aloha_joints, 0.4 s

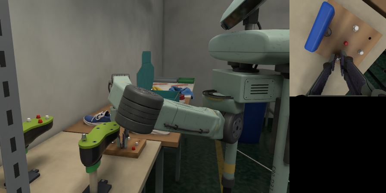R joints -37 107 78 125 70 89 -8, 556 -181 50, 0 -1 -100, -99 -15 0, 12. Torso joints 577. Camera 568 680 420, -12 -97 -21, -99 12 0
[-0.652, 1.862, 1.365, 2.187, 1.221, 1.559, -0.142, 0.10, 0.577]

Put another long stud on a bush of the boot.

[-0.749, 1.918, 1.150, 2.210, 1.188, 1.598, -0.310, 0.02, 0.576]
